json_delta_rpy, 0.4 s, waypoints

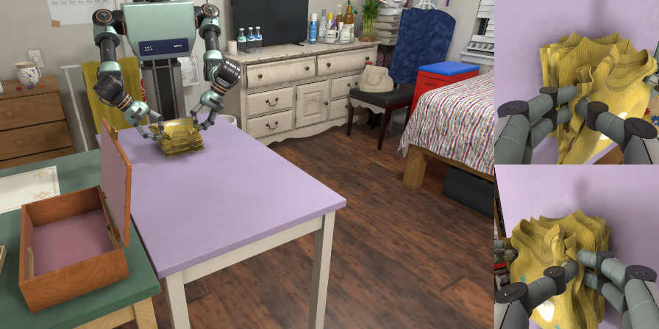R 642 -128 84, 6 62 -78, 10 -78 -61, 0, tips 0 -6 142, 12 8 145, -12 9 145. L 621 14 84, -3 -58 -82, 11 -81 57, 0, tips 0 5 142, 12 -7 145, -12 -8 145. Base. Camera 1868 -244 563, -83 30 -46, 36 93 -3

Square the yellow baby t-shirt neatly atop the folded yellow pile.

{"right": {"position": {"x": 0.0, "y": 0.0, "z": -2.0}, "rotation": {"roll": 0.2, "pitch": -0.2, "yaw": -0.1}, "thumb": {"thumb_x": 0.0, "thumb_y": 18.4, "thumb_z": -10.6}, "index": {"index_x": 0.0, "index_y": -16.6, "index_z": -8.0}, "middle": {"middle_x": 0.0, "middle_y": -17.5, "middle_z": -8.3}}, "left": {"position": {"x": 0.0, "y": 0.0, "z": -2.0}, "rotation": {"roll": -1.0, "pitch": -0.2, "yaw": 0.0}, "thumb": {"thumb_x": 0.0, "thumb_y": -18.9, "thumb_z": -11.1}, "index": {"index_x": 0.0, "index_y": 16.0, "index_z": -8.0}, "middle": {"middle_x": 0.0, "middle_y": 16.1, "middle_z": -8.0}}}
